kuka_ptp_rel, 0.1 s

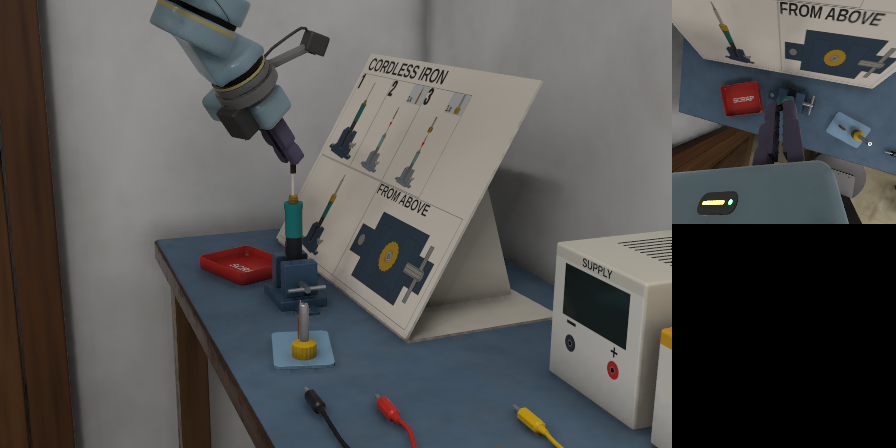R joints -41 39 13 97 -75 27 -105, 506 462 179, 53 26 -81, 44 -90 0, 6. Torso joints 512. Camera 258 -509 359, 29 92 -26, 95 -30 0

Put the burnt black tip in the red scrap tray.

PTP_REL {A1 1.09, A2 -0.92, A3 1.60, A4 -0.74, A5 1.90, A6 1.73, A7 -3.41}
GRIP(0.0)
